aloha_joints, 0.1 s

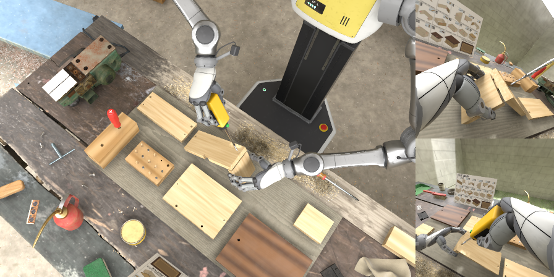R joints 84 68 -103 131 19 -38 128, 579 -81 1094, 1 53 -85, 100 6 5, 35, tips 14 25 134, 26 76 136, 7 76 135, -11 46 60. L joints 24 41 -60 93 -25 -7 142, 597 40 888, 6 -89 -45, -100 -5 -3, 83, tips 10 0 134, 26 -99 136, 7 -100 135, -11 -100 131. Torso joints 811. Base. Camera 999 182 2055, -33 -23 -92, -61 79 2
[0.422, 0.712, -1.050, 1.629, -0.439, -0.115, 2.473, 0.80, 0.010, 0.000, 0.134, 0.026, -0.099, 0.136, 0.007, -0.100, 0.135, -0.011, -0.100, 0.131, 1.468, 1.190, -1.803, 2.291, 0.331, -0.669, 2.239, 0.34, 0.014, 0.025, 0.134, 0.026, 0.076, 0.136, 0.007, 0.076, 0.135, -0.011, 0.046, 0.060, 0.811, 0.000, 0.000, 0.000]

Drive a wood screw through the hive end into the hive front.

[0.421, 0.712, -1.050, 1.629, -0.440, -0.114, 2.473, 0.66, 0.007, -0.047, 0.128, 0.025, -0.073, 0.135, 0.006, -0.086, 0.134, -0.011, -0.093, 0.132, 1.469, 1.192, -1.803, 2.292, 0.333, -0.669, 2.238, 0.20, 0.012, 0.068, 0.116, 0.023, 0.052, 0.128, 0.006, 0.054, 0.127, -0.011, 0.046, 0.061, 0.811, 0.000, 0.000, 0.000]
